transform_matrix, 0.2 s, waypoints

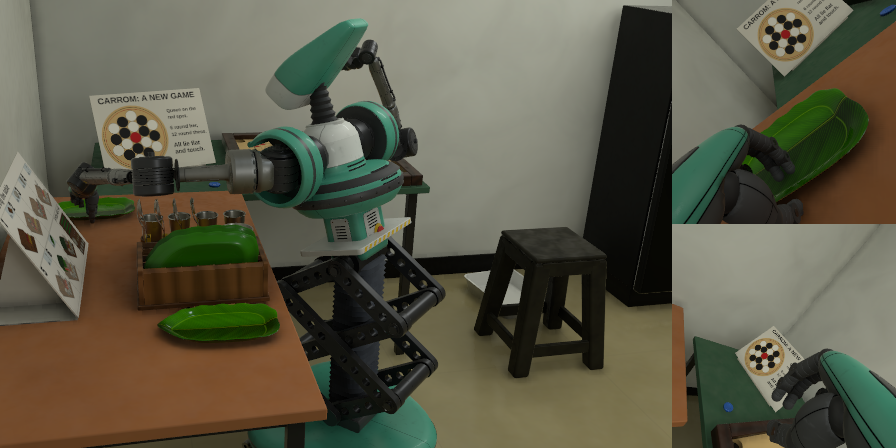R 366 -330 355, 46 7 -89, 87 16 46, 18, tips 15 30 125, 24 63 125, 6 63 125, -10 41 66, -22 39 60. L 719 257 22, 20 -17 -97, -73 63 -26, 27, tips 15 -26 124, 24 -68 125, 6 -68 125, -10 -40 66, -21 -39 60. Base. Camera -925 1646 816, 48 -80 -36, -85 -52 4
right matrix: -0.170 0.873 0.456 0.366 0.985 0.155 0.071 -0.330 -0.009 0.462 -0.887 0.355; gripper: 0.018; thumb: 0.015 0.030 0.125; index: 0.024 0.063 0.125; middle: 0.006 0.063 0.125; ring: -0.010 0.041 0.066; little: -0.022 0.039 0.060
left matrix: -0.656 -0.729 0.196 0.719 -0.755 0.634 -0.170 0.257 -0.001 -0.259 -0.966 0.022; gripper: 0.027; thumb: 0.015 -0.026 0.124; index: 0.024 -0.068 0.125; middle: 0.006 -0.068 0.125; ring: -0.010 -0.040 0.066; little: -0.021 -0.039 0.060
base: 0.000 0.000 0.000

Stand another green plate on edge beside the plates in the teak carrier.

right thumb: 0.015 0.029 0.124
left matrix: -0.656 -0.729 0.196 0.719 -0.755 0.634 -0.169 0.257 -0.001 -0.259 -0.966 0.017; middle: 0.007 -0.068 0.125
